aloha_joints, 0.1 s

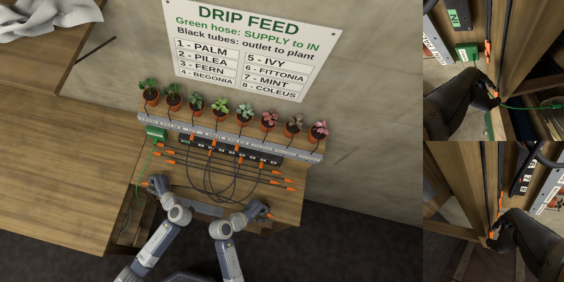R joints -6 26 -23 78 -52 -85 11, 560 -225 794, -1 -80 -59, 100 -6 6, 10, tips 15 29 124, 15 64 126, 6 43 75, -10 40 66, -21 39 60. L joints -2 26 -22 78 -53 -84 11, 561 264 795, -6 80 -60, -99 -13 -8, 10, tips 15 -29 125, 15 -64 125, 7 -44 74, -10 -40 66, -21 -39 60. Torso joints 497. Base. Camera 345 -47 1985, 36 9 -93, 25 -97 1
[-0.041, 0.450, -0.377, 1.367, -0.920, -1.458, 0.190, 0.10, 0.015, -0.029, 0.125, 0.015, -0.064, 0.125, 0.007, -0.044, 0.074, -0.010, -0.040, 0.066, -0.021, -0.039, 0.060, -0.111, 0.450, -0.397, 1.369, -0.914, -1.479, 0.189, 0.10, 0.015, 0.029, 0.124, 0.015, 0.064, 0.126, 0.006, 0.043, 0.075, -0.010, 0.040, 0.066, -0.021, 0.039, 0.060, 0.497, 0.000, 0.000, 0.000]

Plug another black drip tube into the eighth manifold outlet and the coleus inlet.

[-0.032, 0.382, -0.408, 1.391, -1.033, -1.410, 0.323, 0.10, 0.015, -0.029, 0.125, 0.015, -0.064, 0.125, 0.006, -0.044, 0.074, -0.010, -0.040, 0.066, -0.021, -0.039, 0.060, -0.102, 0.383, -0.429, 1.388, -1.032, -1.427, 0.324, 0.10, 0.015, 0.029, 0.124, 0.015, 0.064, 0.126, 0.006, 0.043, 0.075, -0.010, 0.040, 0.066, -0.021, 0.039, 0.059, 0.497, 0.000, 0.000, 0.000]
